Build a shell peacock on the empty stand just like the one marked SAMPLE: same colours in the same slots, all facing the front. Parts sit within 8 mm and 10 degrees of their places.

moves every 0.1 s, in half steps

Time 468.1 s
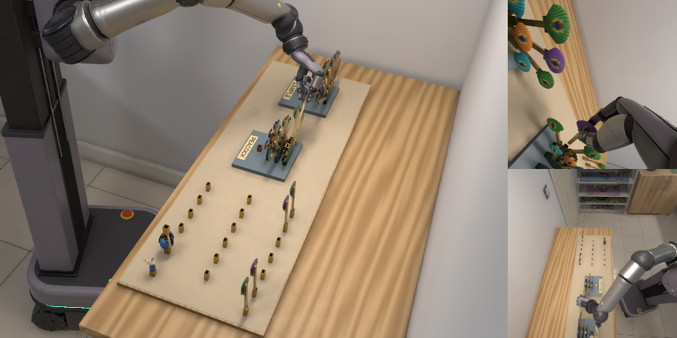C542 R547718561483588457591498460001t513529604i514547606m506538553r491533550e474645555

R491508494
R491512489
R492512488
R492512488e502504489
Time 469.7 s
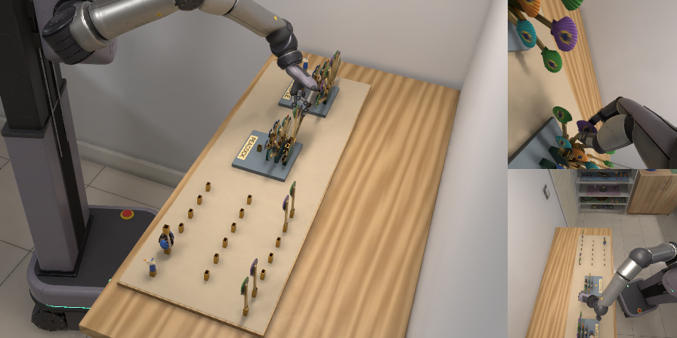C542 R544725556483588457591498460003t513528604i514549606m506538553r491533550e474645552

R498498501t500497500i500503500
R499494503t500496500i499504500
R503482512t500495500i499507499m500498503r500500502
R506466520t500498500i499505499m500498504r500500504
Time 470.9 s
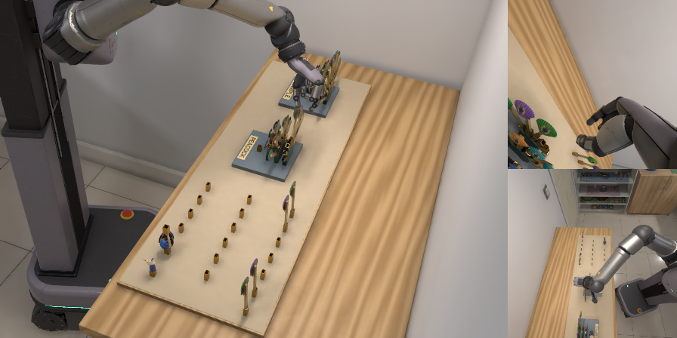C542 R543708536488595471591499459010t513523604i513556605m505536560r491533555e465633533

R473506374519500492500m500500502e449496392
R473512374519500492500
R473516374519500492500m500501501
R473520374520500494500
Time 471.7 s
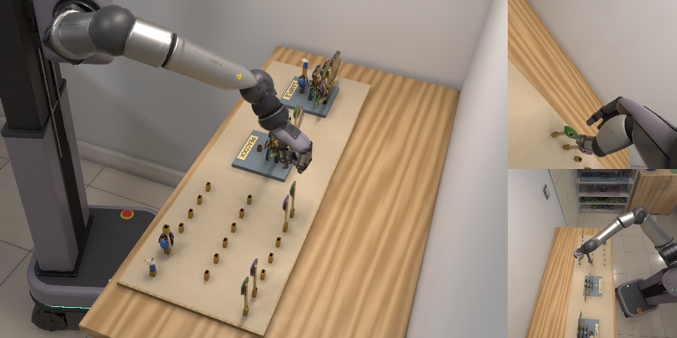C542 R534717490498600496591500460010t513523604i513556605m505537562r491533555e446641498

R481552410513500494500
R486558435
R491556465
R497548488
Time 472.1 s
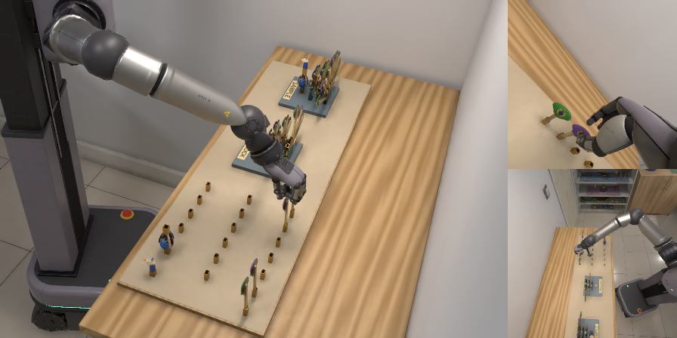C542 R532726479500600500592500460010t513523604i513556605m505537562r491533555e443650492

R499530498
hold
hold
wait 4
R501498504
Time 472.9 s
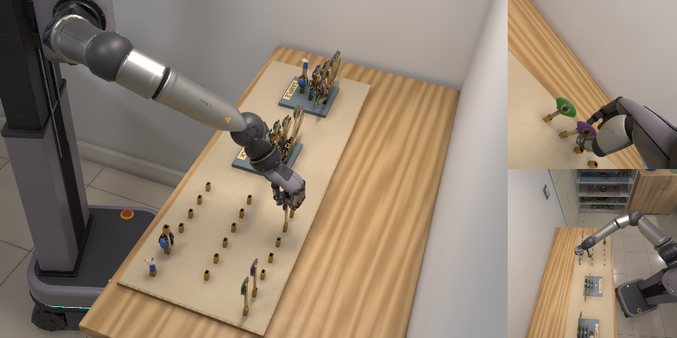C542 R532730479500600500592500460010t513523604i513556605m505537562r491533555e444651492

hold
hold
hold
hold
Rt500505500i500496500
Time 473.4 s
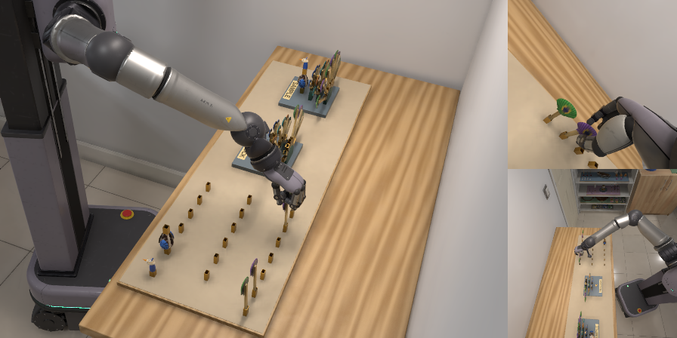C542 R532730479500600500592500460010t513523604i513556605m505537562r491533555e444651492

hold
Ri500496500
Rt500504500i501495500
Rt500504500
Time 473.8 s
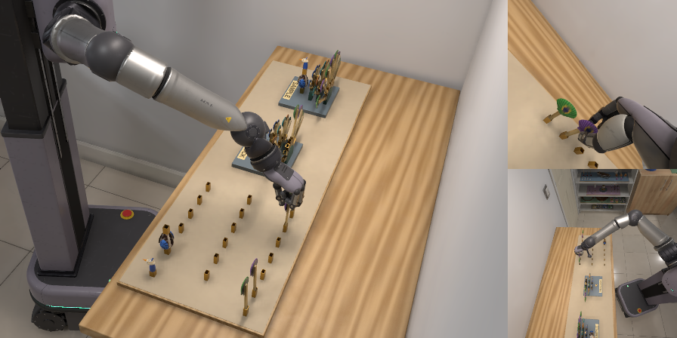C542 R532730479500600500592500460002t513529604i513551605m505537562r491533555e444651492

Rt500504500i501495500
Rt500502499i500498499
Rt501506498i501494498m500500499r500501499
Rt501510496i501490496m500500497r500500497
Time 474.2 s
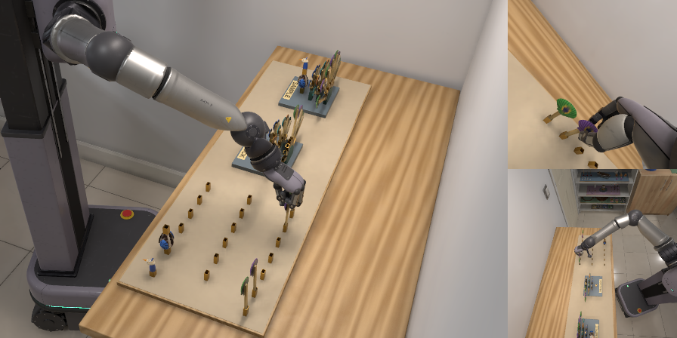C542 R532730479500600500592500460001t513529604i514549605m505537562r491534555e444651492

Rt501511496i501490496
R499490503i502489496m500500497r500500498
R498474504m500500497r500500498
R498450504r500500498
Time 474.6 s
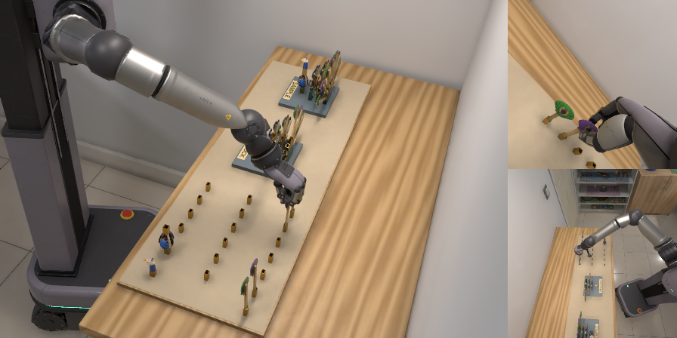C542 R533728479500600500592500460000t513530604i514549605m505537558r491534552e444650492

R498426504m500500497r500500498
R499406513e473478496
R501392526m500500498r500501498e474470501
R501392545m500500498r500501498e481462511
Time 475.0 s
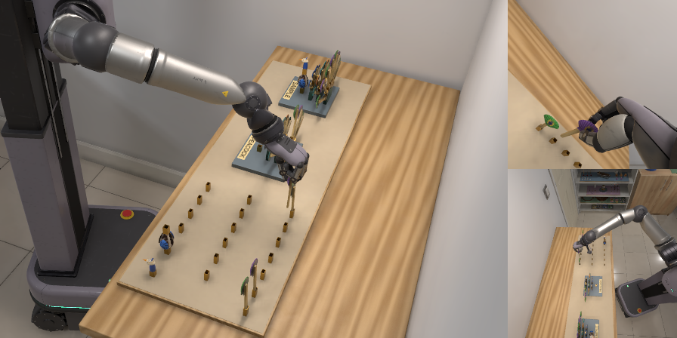C542 R533711482500600500591500460000t513530604i514549605m505537555r491534549e439646492

R506396566e490454521
R506412585e500454529
R509428600m500501498r500501499e507452536
R508446610e513454542
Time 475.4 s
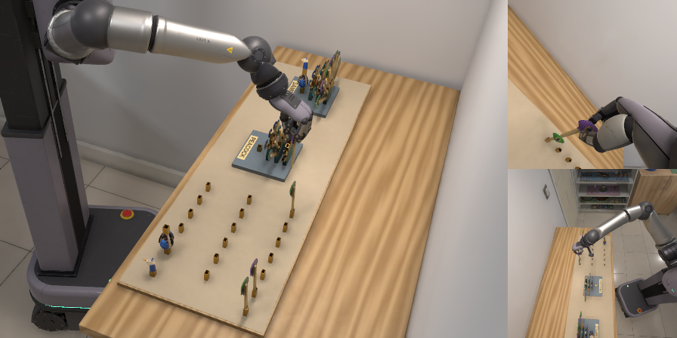C542 R534696497500600500592500460000t513530604i514549605m505538553r491535548e438637496

R508462617e519456547
R509478621e526462550
R508494624e532466555
R508514620e536474558
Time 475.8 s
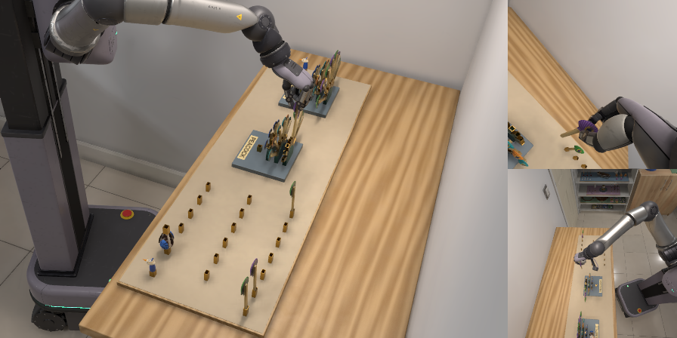C542 R536692519500600499591500460000t513530604i514549605m505538552r491536547e443630506

R507530615e542482559
R506546599
R505558576
R502560547
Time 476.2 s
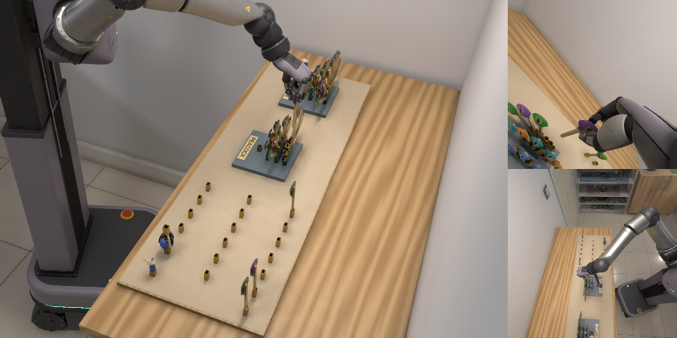C542 R537701535500600499591500460000t513530604i514549605m505538552r491536547e451627516

R499554524
R499538510t502510497r500501499
R498520504
hold
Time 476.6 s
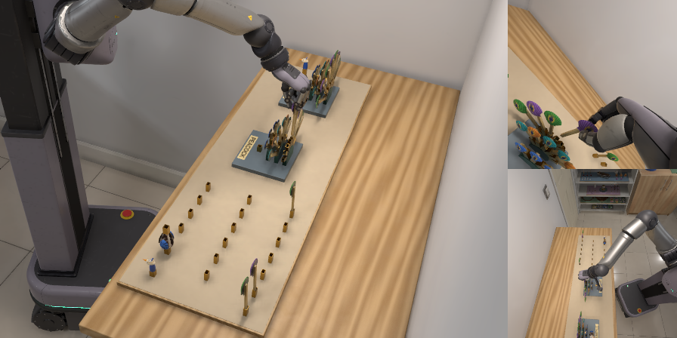C542 R537708537500600500591500460001t513530604i514549605m505538552r491536547e454628519

hold
hold
Rr500499502
hold
hold
Rr500499501
hold
Rr500499501
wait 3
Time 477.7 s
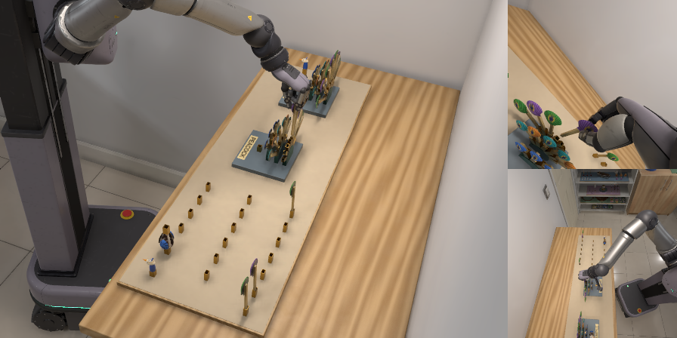C542 R537708537500600500592500460001t513530604i514549605m505538552r491534549e454628519

R495504503
R492510503
R495516503
R497518502500502500500
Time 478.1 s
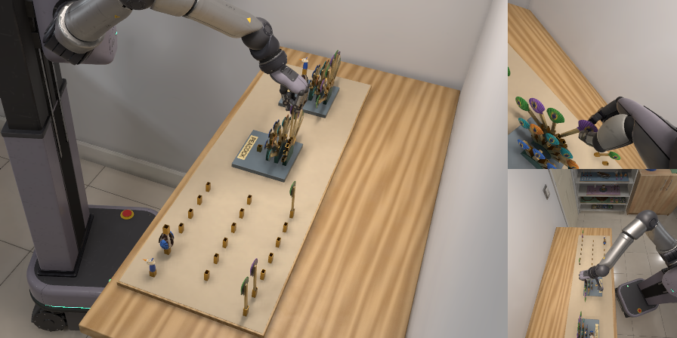C542 R536710537500600500592500460001t513530604i514549605m505538552r491534549e454629519

R499518503
R499518503e507510496
R499520503e509510496
R497522502
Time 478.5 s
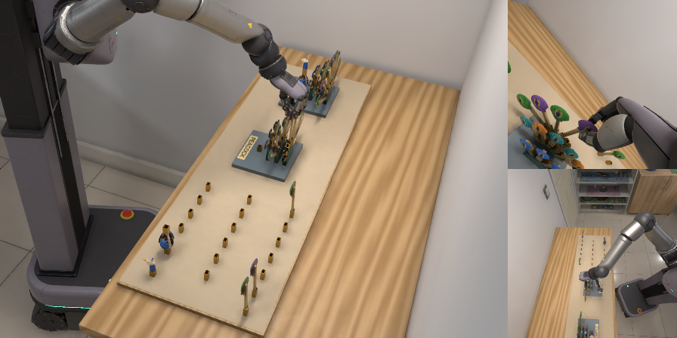C542 R536714537500600500591500459001t513530604i514549605m505538552r491534549e456630519

R497522502
R498518504
R499512503
hold
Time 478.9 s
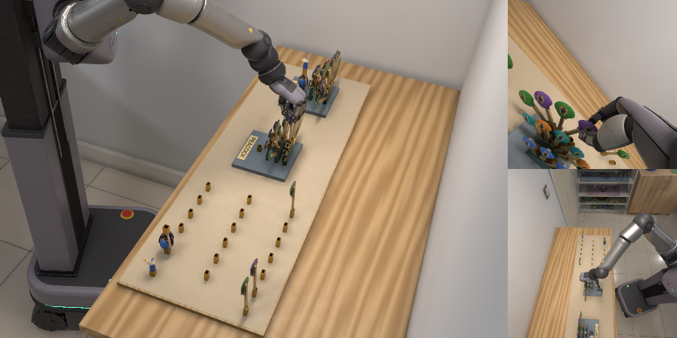C542 R536717537500600500591500459001t513530604i514549605m505538552r491534549e458631520

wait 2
Rt501508498i501492498r500499501
R499500503t500503499i500497499r500499500
Rt500499500i500501500r500501500
Rt500498500i500502500r500501499
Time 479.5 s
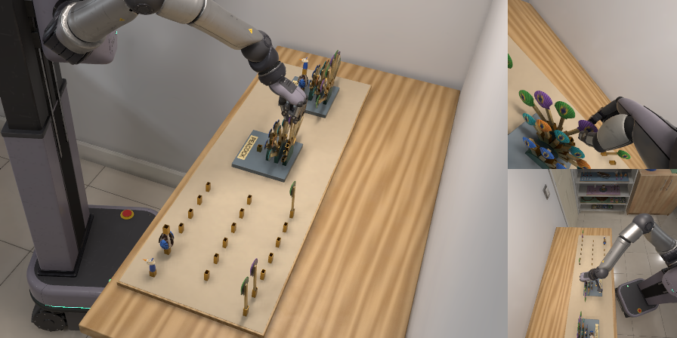C542 R536717537500600500591500459002t513529604i514549605m505538552r491534550e458631520

R499498503t500497500i500503500
R499492503t500496500i500504500
R497478502m500500501r500500501
R497464499t500497500i499502500m500499505r500499503
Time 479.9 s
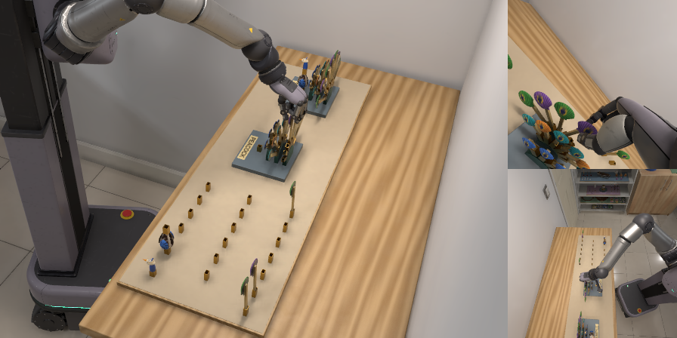C542 R536716537500600500591500459008t513525604i514554605m505538552r491535549e457631520

R499462477498500501500i499501500r500499505
R500472450494500502500i499501500m500500505
R501492415491500504500m500501503r500500503e483510463
R501508393486500504500m500501503e487520458
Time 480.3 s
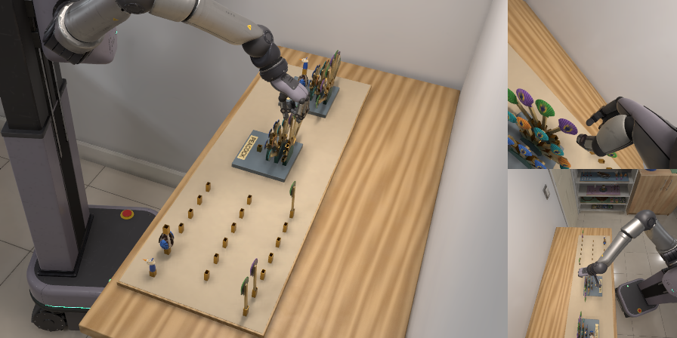C542 R536711529499600497591500459010t513524604i513555605m506538558r491534554e454630516

R502520381484498506500m500500502r500500501e491528458
R503528378483498507500e497530463
R502536381483500507500m500500501e503532469
R501542386483500507500m500500501e508536473
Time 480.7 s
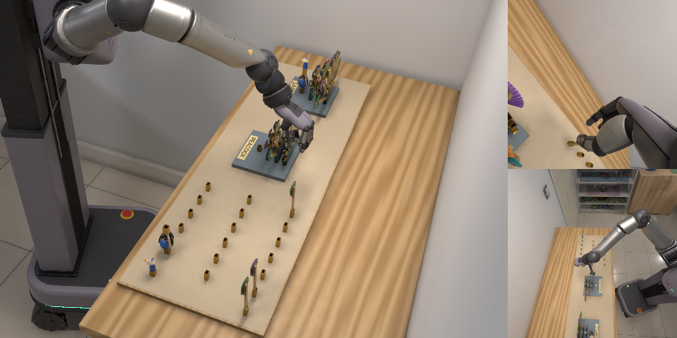C542 R537716507495599487592500460010t513524604i513555605m506538560r491534555e453635509

R500550403486500504500
R499554426489500502500m500500501
R497552456
R497546481m500499501
